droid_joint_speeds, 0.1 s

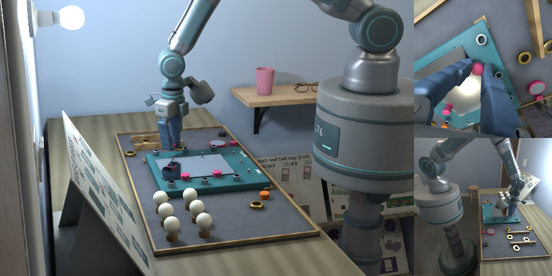R joints 15 54 97 -5 30 -144, 572 -157 72, -3 -4 -100, -73 -69 5, 22. Torso joints 356. Base. Camera 948 1399 663, -28 -90 -34, -96 29 1

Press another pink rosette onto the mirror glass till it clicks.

[-0.02, 0.01, 0.01, -0.10, -0.05, 0.04, 0.84, 0.000, 0.000, 0.000, 0.00]
